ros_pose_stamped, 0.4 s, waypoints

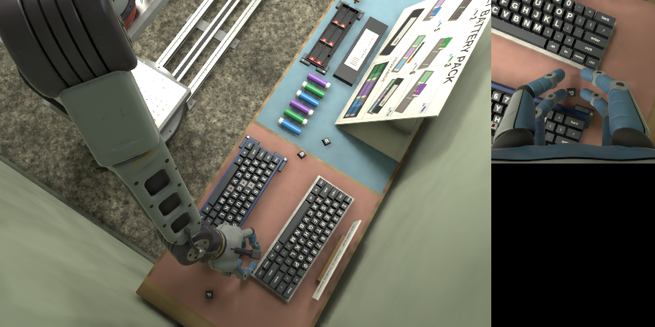R 775 -278 40, 43 15 -89, 36 -93 2, 22, tips 18 -19 147, 18 19 147, -18 19 146, -18 -19 146. Camera 771 -305 926, -13 23 -97, 84 54 2
pose: {position: {x: 0.7753, y: -0.2780, z: 0.0402}, orientation: {x: -0.956, y: -0.178, z: -0.231, w: 0.035}}
gripper: {position: 0.0222}
thumb: {thumb_x: 0.0184, thumb_y: -0.0193, thumb_z: 0.1465}
index: {index_x: 0.0184, index_y: 0.0189, index_z: 0.1469}
middle: {middle_x: -0.0184, middle_y: 0.0191, middle_z: 0.1465}
ring: {ring_x: -0.0184, ring_y: -0.0187, ring_z: 0.1465}

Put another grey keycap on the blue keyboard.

pose: {position: {x: 0.7734, y: -0.2736, z: 0.0254}, orientation: {x: -0.954, y: -0.189, z: -0.230, w: 0.038}}
gripper: {position: 0.0219}
thumb: {thumb_x: 0.0184, thumb_y: -0.0199, thumb_z: 0.1460}
index: {index_x: 0.0184, index_y: 0.0188, index_z: 0.1470}
middle: {middle_x: -0.0184, middle_y: 0.0199, middle_z: 0.1464}
ring: {ring_x: -0.0184, ring_y: -0.0190, ring_z: 0.1467}
